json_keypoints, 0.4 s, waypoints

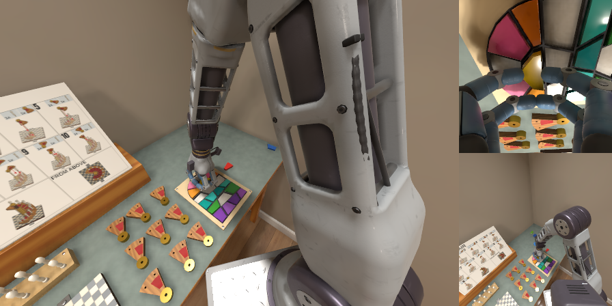R 669 210 825, -11 14 -98, -81 -58 0, 19, tips 18 -20 131, 18 14 131, -18 7 128, -18 -7 128. Base. Head -12 44. Camera 313 173 1322, 70 -15 -70, -21 -98 0
{"arm": {"points": [681.4, 192.9, 943.3, 684.2, 221.2, 825.2, 652.9, 198.6, 825.3], "thumb": [18.5, -20.3, 131.1], "index": [18.4, 14.3, 131.5], "middle": [-18.4, 7.0, 127.9], "ring": [-18.4, -6.5, 127.6]}, "base": [0.0, 0.0, 0.000], "head": [-0.209, 0.769]}

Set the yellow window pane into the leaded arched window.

{"arm": {"points": [681.4, 192.1, 932.5, 678.2, 216.1, 814.4, 658.9, 202.2, 814.5], "thumb": [18.4, -15.1, 128.7], "index": [18.4, 5.3, 127.0], "middle": [-18.4, 6.1, 127.0], "ring": [-18.4, -5.2, 127.2]}, "base": [0.1, 0.0, 0.000], "head": [-0.207, 0.769]}
